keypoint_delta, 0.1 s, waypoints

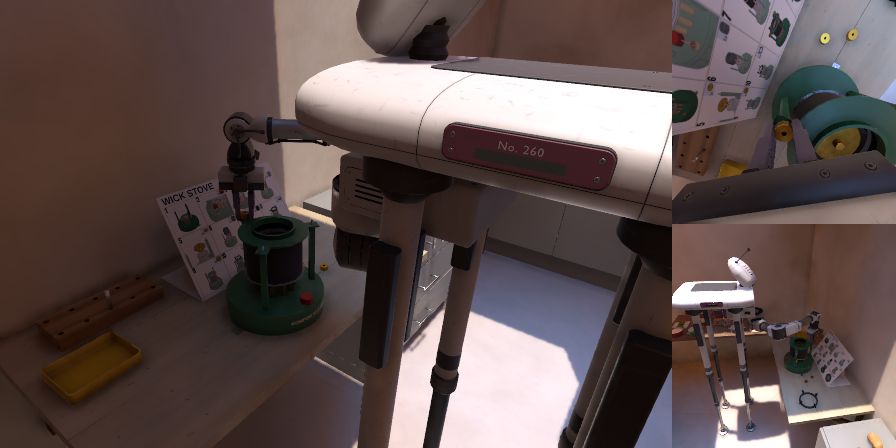R -221 483 1045, 0 100 1, 100 0 4, 23. Base. Camera 725, 1 44 90, 100 -3 0

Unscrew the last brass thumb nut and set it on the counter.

R500501499529500489471500514 B500500500
